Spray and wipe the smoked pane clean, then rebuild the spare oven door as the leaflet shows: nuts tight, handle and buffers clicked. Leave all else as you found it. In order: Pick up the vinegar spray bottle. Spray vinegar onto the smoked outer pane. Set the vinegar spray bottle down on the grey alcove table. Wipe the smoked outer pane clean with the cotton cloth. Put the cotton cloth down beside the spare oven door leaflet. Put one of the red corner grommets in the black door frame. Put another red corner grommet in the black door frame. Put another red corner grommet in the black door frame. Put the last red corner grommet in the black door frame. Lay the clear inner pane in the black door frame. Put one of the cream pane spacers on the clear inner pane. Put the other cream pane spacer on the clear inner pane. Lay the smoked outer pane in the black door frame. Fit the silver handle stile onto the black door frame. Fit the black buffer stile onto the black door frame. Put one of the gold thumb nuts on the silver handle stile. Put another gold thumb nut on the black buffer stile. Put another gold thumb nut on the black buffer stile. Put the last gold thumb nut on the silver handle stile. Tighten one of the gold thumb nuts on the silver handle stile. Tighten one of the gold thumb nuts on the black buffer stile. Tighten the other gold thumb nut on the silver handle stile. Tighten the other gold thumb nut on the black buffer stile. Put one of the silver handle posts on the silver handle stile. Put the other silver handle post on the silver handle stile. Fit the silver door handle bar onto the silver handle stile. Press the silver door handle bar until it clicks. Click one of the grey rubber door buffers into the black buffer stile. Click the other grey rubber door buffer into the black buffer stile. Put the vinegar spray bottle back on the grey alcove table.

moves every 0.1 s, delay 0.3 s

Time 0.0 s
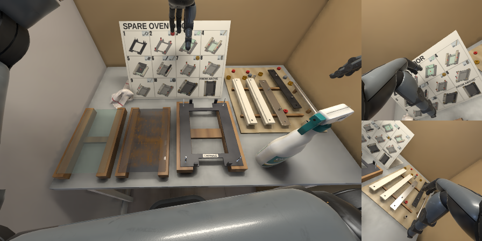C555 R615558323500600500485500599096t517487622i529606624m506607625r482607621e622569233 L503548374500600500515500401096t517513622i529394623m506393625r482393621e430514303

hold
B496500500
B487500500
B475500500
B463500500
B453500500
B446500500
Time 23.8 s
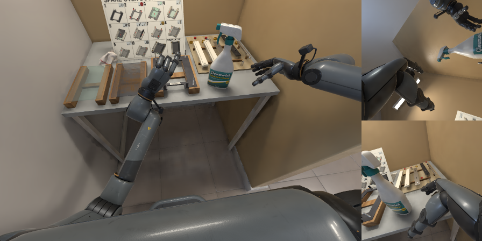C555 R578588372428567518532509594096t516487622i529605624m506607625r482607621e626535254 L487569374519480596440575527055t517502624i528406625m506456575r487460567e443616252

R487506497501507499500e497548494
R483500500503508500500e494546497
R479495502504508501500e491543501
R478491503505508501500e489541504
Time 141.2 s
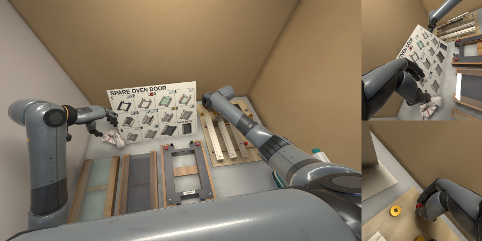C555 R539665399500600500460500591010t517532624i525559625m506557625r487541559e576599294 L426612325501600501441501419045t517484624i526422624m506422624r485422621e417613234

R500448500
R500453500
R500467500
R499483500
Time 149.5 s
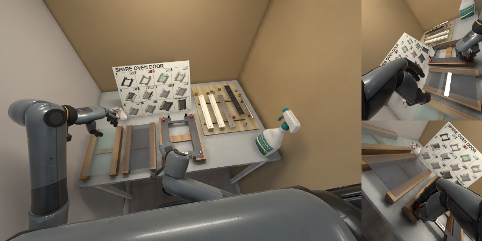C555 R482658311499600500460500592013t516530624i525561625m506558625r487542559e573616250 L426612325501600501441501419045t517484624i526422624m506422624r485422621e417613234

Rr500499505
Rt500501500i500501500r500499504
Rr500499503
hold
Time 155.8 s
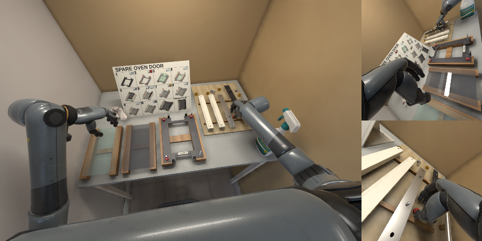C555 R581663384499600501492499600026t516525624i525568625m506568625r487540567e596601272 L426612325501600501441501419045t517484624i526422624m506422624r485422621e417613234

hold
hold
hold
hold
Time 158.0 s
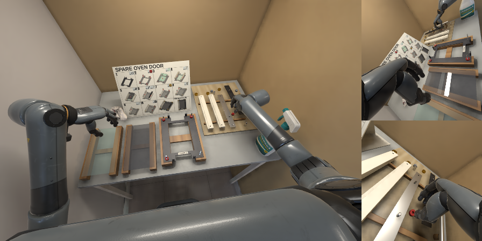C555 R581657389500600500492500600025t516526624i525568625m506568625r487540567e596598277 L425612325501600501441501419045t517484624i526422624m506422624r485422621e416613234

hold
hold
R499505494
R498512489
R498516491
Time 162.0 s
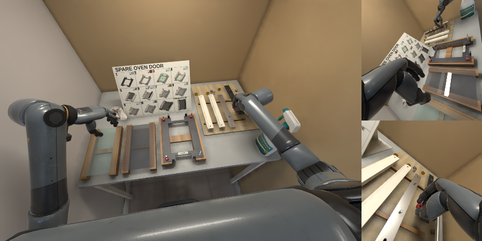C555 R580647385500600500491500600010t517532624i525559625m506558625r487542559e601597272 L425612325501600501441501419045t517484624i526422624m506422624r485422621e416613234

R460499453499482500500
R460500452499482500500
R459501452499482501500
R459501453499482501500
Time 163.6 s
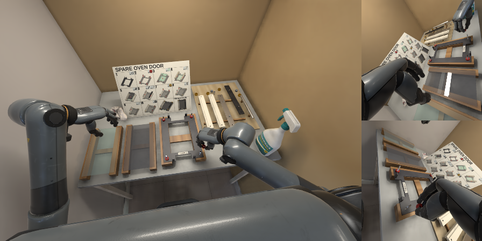C555 R525644319499600500420499560010t517532624i525558625m506558625r487542559e609594243 L426612325501600501441501419045t517484624i526422624m506422624r485422621e417613234

hold
hold
hold
R501500500
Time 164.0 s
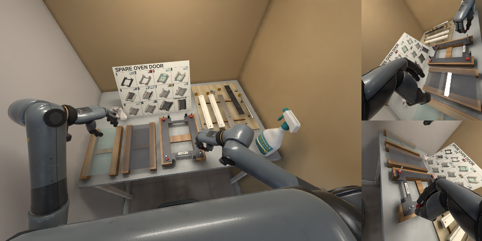C555 R525645319499600500420499560010t518532624i525559625m506558625r487542559e609594243 L425612325501600501441501419045t517484624i526422624m506422624r485422621e416613234

hold
hold
hold
R499500499
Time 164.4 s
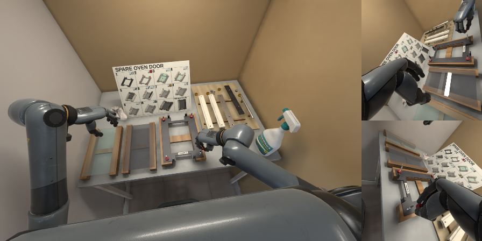C555 R525645319499600500420499560010t518532624i525559625m506558625r487542559e609594243 L425612325501600501441501419045t517484624i526422624m506422624r485422621e416613234

R498501498
R497502497
R496503496
R497503496t500508497i500496499
R497502497
R498502498
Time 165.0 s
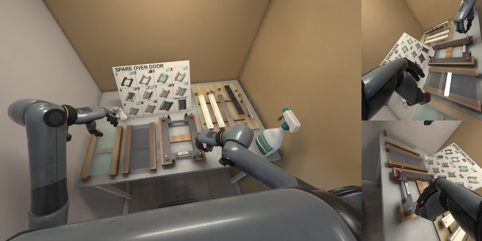C555 R524645318499600500420499560010t518532624i525559625m506558625r487542559e608595242 L425612325501600501441501419045t517484624i526422624m506422624r485422621e416613234

R499504499
R499504499
R499503500
R500503500
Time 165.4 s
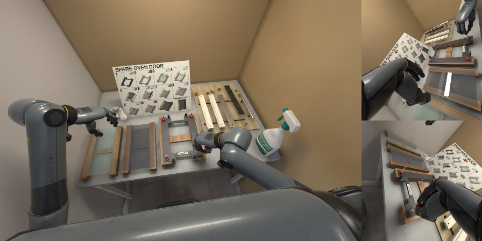C555 R523646317499600500420499560010t517532623i525559625m506558625r487542559e607595242 L426612325501600501441501419045t517484624i526422624m506422624r485422621e416613234

R500504500
R500504500
R500503500
R500502500
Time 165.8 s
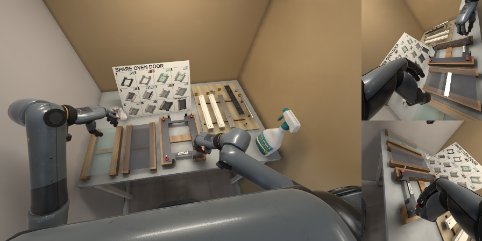C555 R523648317499600500420499560010t517532623i525559625m506558625r487542559e607596241 L426612325501600501441501419045t517484624i526422624m506422624r485422621e416613234

hold
hold
hold
R500506500
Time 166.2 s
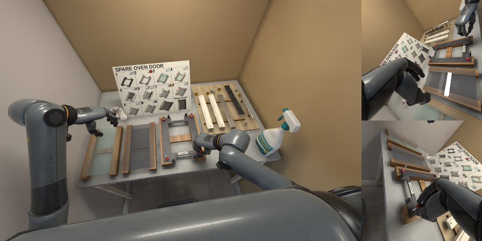C555 R523649317499600500420499560010t517532623i525559625m506558625r487542559e607596241 L425612325501600501441501419045t517484624i526422624m506422624r485422621e416613234

R500512500
R500515500
R500516500
R500513500
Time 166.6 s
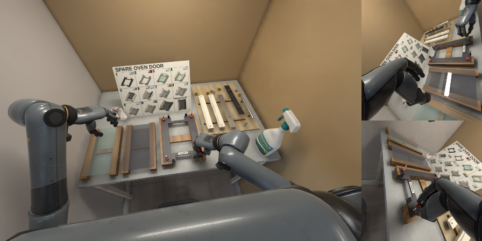C555 R523652317499600500420499560010t517532623i525559625m506558625r487542559e606597241 L425612325501600501441501419045t517484624i526422624m506422624r485422621e416613234

R500509500
R500505500
hold
hold
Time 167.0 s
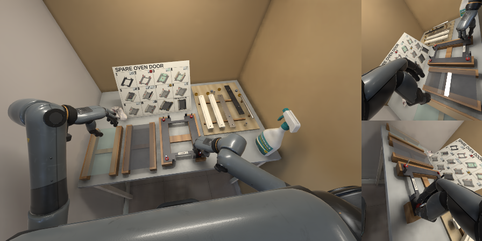C555 R523658317499600500420499560010t517532623i525559625m506558625r487542559e605598241 L425612325501600501441501419045t517484624i526422624m506422624r485422621e416613234

Rt500504499i500498499m500498499
Rt500499500i500499500m500499500
Ri500501500m500501500
Rt500499500i500502500m500502500
Rt500498500i500503500m500503500
Rt500497500i500503500m500503500
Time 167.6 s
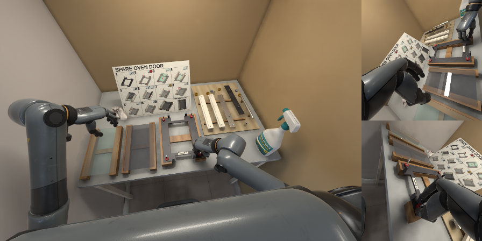C555 R523658317499600500420499560012t517530623i525559625m506558625r487542559e605598241 L426612325501600501441501419045t517484624i526422624m506422624r485422621e416613234

Rt500493500i501508500m500509500r500499503
Rt500496500r500499505
Rt500498500m500505500r500499505
Ri500501500r500499504
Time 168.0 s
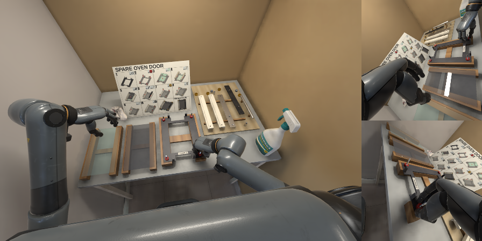C555 R523658317499600500420499560019t517527623i525564625m506563625r487542560e605598241 L425612325501600501441501419045t517484624i526422624m506422624r485422621e416613234

Rt500501500
Rr500500502
R500494500
R500482500
R501467501
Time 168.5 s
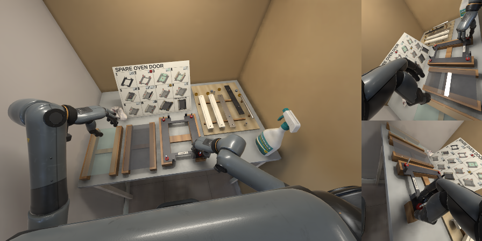C555 R523658317499600500420499560026t517525623i525568625m506568625r487540566e605598241 L425612325501600501441501419045t517484624i526422624m506422624r485422621e416613234

R502452503
R506450507
R510460512
R512469516e503497511
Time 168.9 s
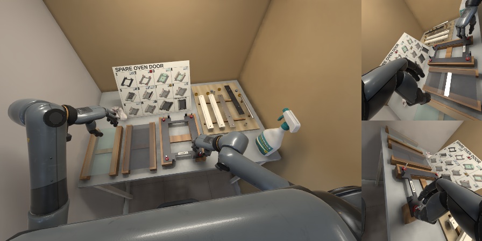C555 R523647317499600500420499560026t517526623i525568625m506568625r487540566e608594243 L426612325501600501441501419045t517484624i526422624m506422624r485422621e416613234

R512470519e475527497
R516463522e456544497
R522455526499500499500e470527518
R526458533e493505535
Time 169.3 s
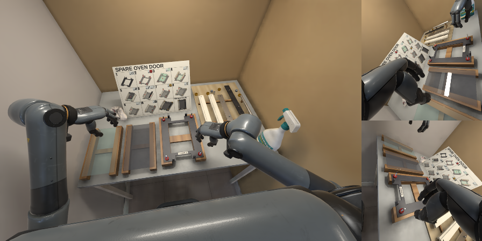C555 R527630323499600500420499560026t517526623i525568625m506568625r487540566e607596245 L425612325501600501441501419045t517484624i526422624m506422624r485422621e416613234

R530468539e503494538
R534485544
R534499545
R528505537
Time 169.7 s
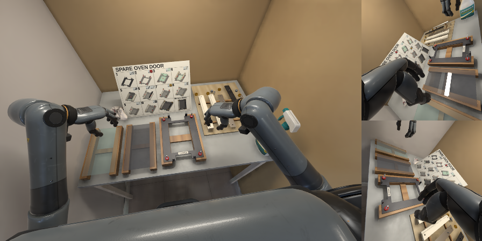C555 R537613336500600500420500559026t517526623i525568625m506568625r487540566e601602257 L426612325501600501441501419045t517484624i526422624m506422624r485422621e417613234

R520505526
R512503515
hold
hold
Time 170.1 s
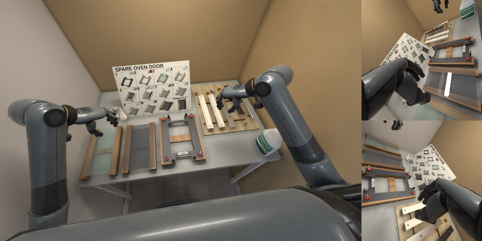C555 R550612353500600499420500559026t517526623i525568625m506568625r487540566e601599266 L425612325501600501441501419045t517484624i526422624m506422624r485422621e416613233

hold
hold
L500495500
L500490499
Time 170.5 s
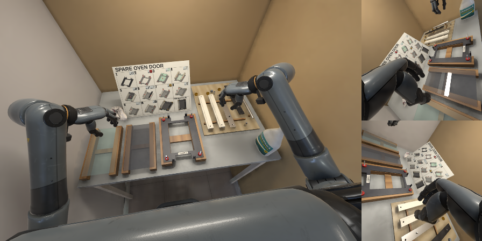C555 R552613356500600500420500560026t517526623i525568625m506568625r487540566e601598267 L425612325501600501441501419045t517484624i526422624m506422624r485422621e416613234

L500492499
hold
L500500500
hold
